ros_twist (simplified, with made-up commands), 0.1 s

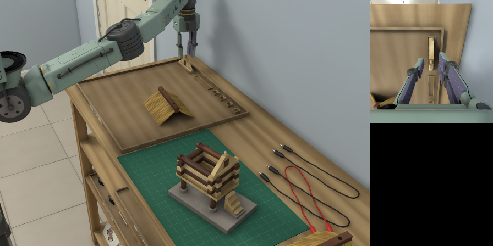R 878 191 72, 0 0 -100, 100 0 0, 32. Base. Camera 159 -1139 779, 39 73 -56, 88 -47 1

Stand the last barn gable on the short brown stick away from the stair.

twist: {linear: {x: -0.001, y: 0.000, z: -0.076}, angular: {x: 0.00, y: 0.00, z: 0.00}}
gripper: {position: 0.032}
cmd_vel: {linear: {x: 0.000, y: 0.000}, angular: {z: 0.00}}
